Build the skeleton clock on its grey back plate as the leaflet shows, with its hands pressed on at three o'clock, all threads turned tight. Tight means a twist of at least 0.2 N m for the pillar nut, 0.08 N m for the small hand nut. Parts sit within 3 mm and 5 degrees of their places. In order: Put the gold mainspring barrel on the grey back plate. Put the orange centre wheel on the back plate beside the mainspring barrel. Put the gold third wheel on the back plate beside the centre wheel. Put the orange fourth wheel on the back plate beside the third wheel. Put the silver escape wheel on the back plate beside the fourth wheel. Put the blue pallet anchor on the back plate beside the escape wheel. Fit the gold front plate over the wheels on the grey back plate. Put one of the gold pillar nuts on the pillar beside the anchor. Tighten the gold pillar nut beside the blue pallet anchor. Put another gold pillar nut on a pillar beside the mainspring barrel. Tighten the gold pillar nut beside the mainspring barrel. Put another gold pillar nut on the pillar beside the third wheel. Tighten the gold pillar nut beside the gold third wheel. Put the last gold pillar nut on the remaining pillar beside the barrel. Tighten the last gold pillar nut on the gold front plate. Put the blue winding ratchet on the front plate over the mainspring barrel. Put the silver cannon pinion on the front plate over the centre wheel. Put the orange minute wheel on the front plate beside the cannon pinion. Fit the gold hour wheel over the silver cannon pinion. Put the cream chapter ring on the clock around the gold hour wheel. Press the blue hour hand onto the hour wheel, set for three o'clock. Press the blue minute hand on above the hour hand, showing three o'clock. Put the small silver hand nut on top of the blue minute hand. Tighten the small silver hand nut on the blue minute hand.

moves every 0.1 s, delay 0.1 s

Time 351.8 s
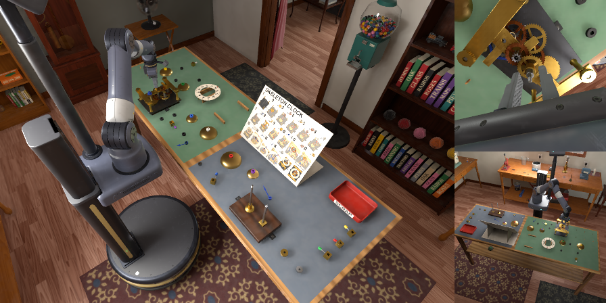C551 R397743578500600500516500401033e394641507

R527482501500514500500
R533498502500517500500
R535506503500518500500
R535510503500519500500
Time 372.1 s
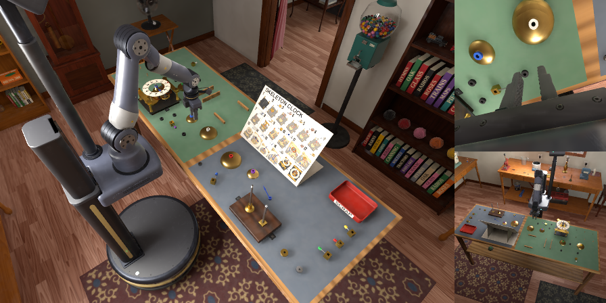C551 R459744508499600500549501413026e419622469

R536507459500502500500
R537507458500502500500
R537506458499502499500
R536506459499502499500
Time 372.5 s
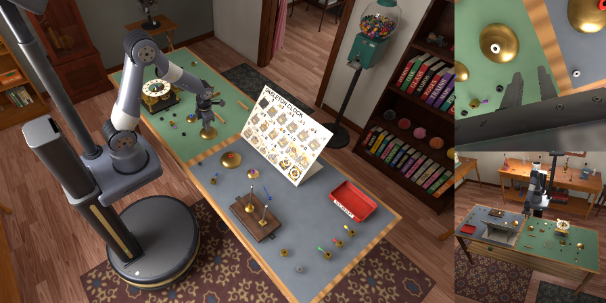C551 R474747490499600501546501411026e427623463

R537507459500502500500
R536507460500502500500
R537507459499502499500
R537506459499502499500
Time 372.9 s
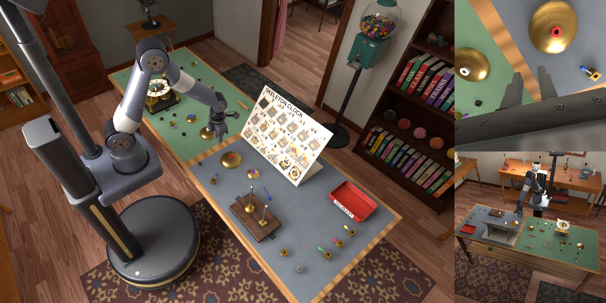C551 R490749472499600501543501410026e437627456

R536506459500502500500
R536507459500502500500
R537507458500503499500
R536506459
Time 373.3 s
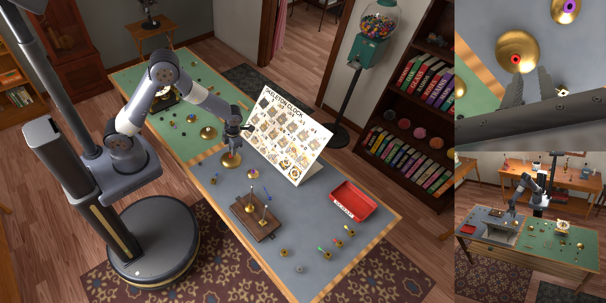C551 R506752455499600501541501409026e447632448

R536506459499502500500
R537507459499502500500
R536507460500502499500
R536507459500502499500
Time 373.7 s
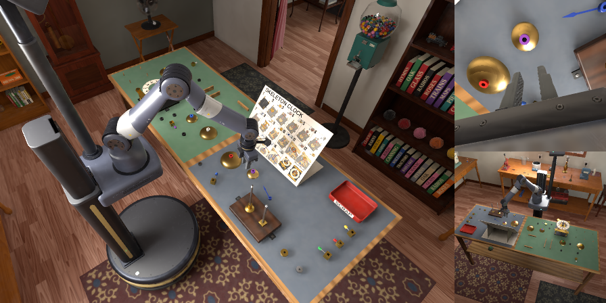C551 R522755437499600500538501407026e456641439

R536506460500502500500
R536506459499502500500
R535506460499503499500
R531506465
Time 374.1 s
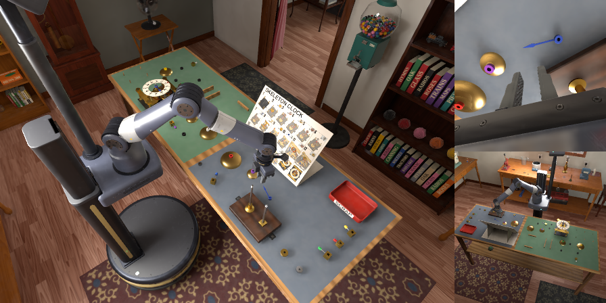C551 R538757419499600500535500406026e465653430

R524505473500501499500
R515503482
hold
hold
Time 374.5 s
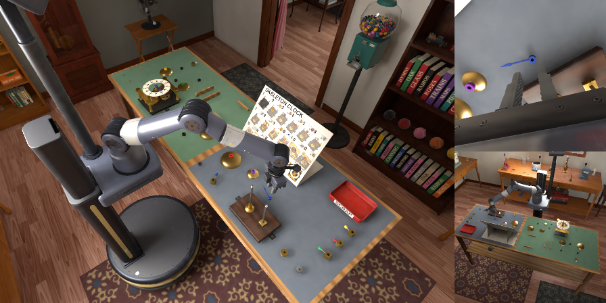C551 R547759409500600500533500406026e471665424

hold
hold
hold
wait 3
R499515499500501500500
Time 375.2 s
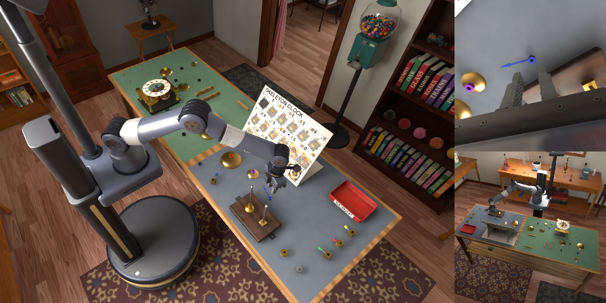C551 R547759409500600500533500406026e471665424

R498529498
R498535498500501500500
R499530498500501500500
R499524499
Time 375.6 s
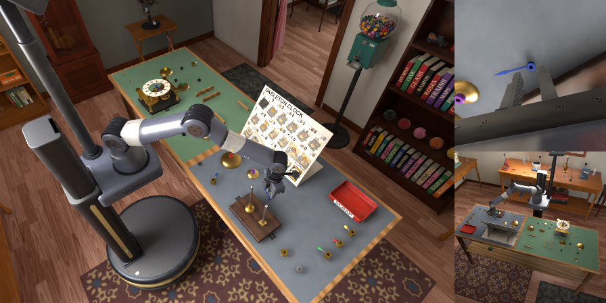C551 R546770409500600500532500405026e473670423

R499517499
R500509500
R500503500
hold
